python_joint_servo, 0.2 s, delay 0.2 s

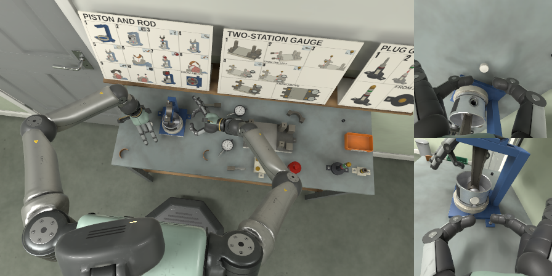R joints 46 34 -76 68 -27 30 106, 589 -22 65, 17 90 -39, 95 -5 30, 23, tips 0 -21 129, 23 102 129, 0 19 131, -23 102 129. L joints 74 35 -99 82 -64 -7 -23, 559 180 49, 3 -13 -99, 93 37 -2, 30, tips 0 25 129, 23 -103 129, 0 -23 131, -23 -102 129. Torso joints 850. Base. Camera 165 -145 1307, 27 3 -96, 12 -99 0
right.servo_j([0.804, 0.593, -1.323, 1.192, -0.470, 0.523, 1.845])
right.gripper.move(0.023)
right.move_thumb(0.000, -0.021, 0.129)
right.move_index(0.023, 0.102, 0.129)
right.move_middle(0.000, 0.019, 0.131)
right.move_ring(-0.023, 0.102, 0.129)
left.servo_j([1.290, 0.608, -1.722, 1.431, -1.110, -0.116, -0.397])
left.gripper.move(0.030)
left.move_thumb(0.000, 0.025, 0.129)
left.move_index(0.023, -0.103, 0.129)
left.move_middle(0.000, -0.023, 0.131)
left.move_ring(-0.023, -0.102, 0.129)
torso.move(0.850)
base.move(0.000, 0.000, 0.000)

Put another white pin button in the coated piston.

right.servo_j([0.804, 0.593, -1.323, 1.193, -0.469, 0.522, 1.845])
right.move_thumb(0.000, -0.022, 0.129)
right.move_index(0.023, 0.103, 0.129)
left.servo_j([1.241, 0.555, -1.739, 1.338, -1.055, -0.122, -0.439])
left.move_middle(0.000, -0.022, 0.130)
